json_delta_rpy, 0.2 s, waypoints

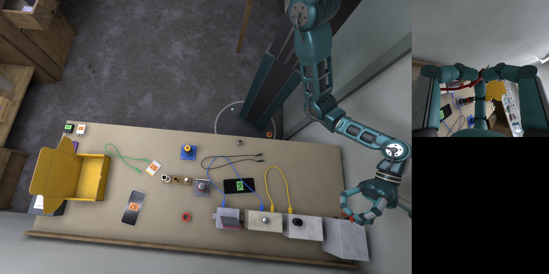R 463 452 432, 97 -21 -11, -12 -85 52, 8, tips 0 -12 136, 10 6 136, -12 7 136. Base. Camera 688 71 1072, -24 -17 -95, -61 80 1

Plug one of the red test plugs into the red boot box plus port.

{"arm": {"position": {"x": 39.5, "y": -9.9, "z": 1.1}, "rotation": {"roll": -0.2, "pitch": -0.5, "yaw": -1.7}, "grip": 0.00, "thumb": {"thumb_x": 0.0, "thumb_y": 4.8, "thumb_z": -3.9}, "index": {"index_x": -0.7, "index_y": -1.4, "index_z": 0.6}, "middle": {"middle_x": 7.0, "middle_y": -7.0, "middle_z": -6.7}}, "base": {"forward": -0.3, "left": 0.0, "turn_left": 0.0}}
